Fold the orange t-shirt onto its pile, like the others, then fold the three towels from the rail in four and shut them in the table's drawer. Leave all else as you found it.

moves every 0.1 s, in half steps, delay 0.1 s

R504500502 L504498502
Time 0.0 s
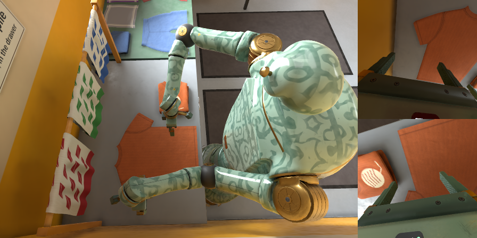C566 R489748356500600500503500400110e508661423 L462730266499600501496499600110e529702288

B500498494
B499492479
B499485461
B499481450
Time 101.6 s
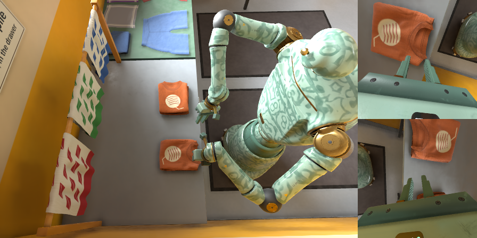C566 R524750363466590473416458465022e544656434 L521756314476597511597523504036e586724264

R504490541518474510500e508488532 L500504511494500493500
R504490541518476510500e509488530 L499506513494500493500
R504492541518476510500e509488528 L499510513495500496500
R503492538518476510500e510486533 L499512513495500496504
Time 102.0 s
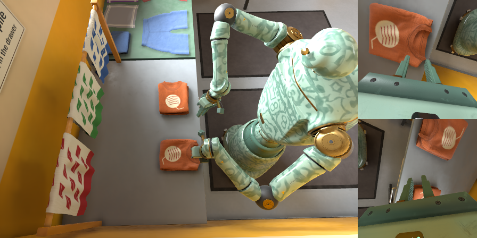C566 R525747372464591478428458444022e546654441 L520757316481598507598519503039e583723267

R502490536516478509500e510492533 L499512513495500496500
R504492535514480508500e510494533 L501512513495500496500
R503494534514480508500e511488525 L501512513495500496500
R502492531514482508500e512484518 L499512513495498496504
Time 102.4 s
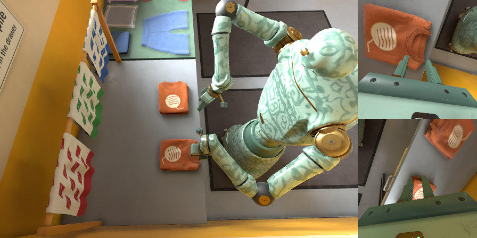C566 R525745379461591482441461429022e548653448 L520759319484599504599516503043e580723270

R503492528513484506500e511488520 L499514513497500497500
R502494525511484505500e510494522 L500512511497500497500
R501496522509486504500e510492522 L500510511497500497500
R502496520508488506500e509494519 L499508508496500498500
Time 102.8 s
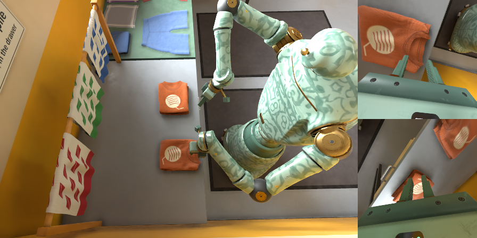C566 R525743385459590485453466419022e550652452 L520762322487599501599513503047e578723274

L500506504498500499500
hold
hold
L500502500
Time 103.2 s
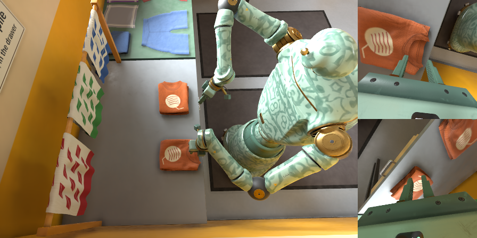C566 R525742387458590486457467416022e550652453 L520763323488599500599512502047e578723274

R502502501 L500502500500500500503
L499508502
L499516502
L501524503499500502500
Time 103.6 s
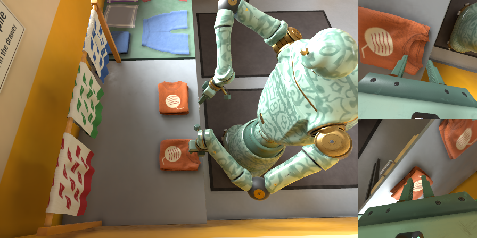C566 R526743387458590486457467416022e550652453 L519764323488599500599512502050e578724275

L501528503e509516508
L498530504
L497530501501500503503
L497532501
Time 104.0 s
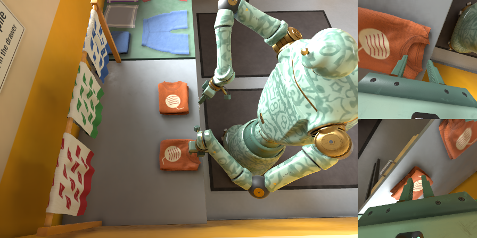C566 R525742387458590486457467416022e550652453 L519769323487599500599513502050e580727277

L496528498
L496524500
L496520500
hold
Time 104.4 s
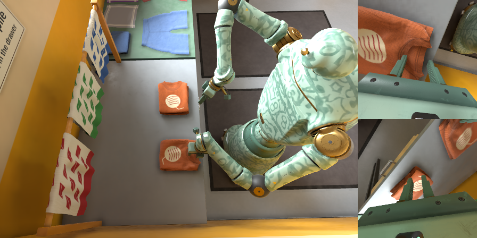C566 R525743387458590486457467416022e550652453 L518775323486599500599514502053e581729278

L500504500
hold
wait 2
L500504500
L500508500
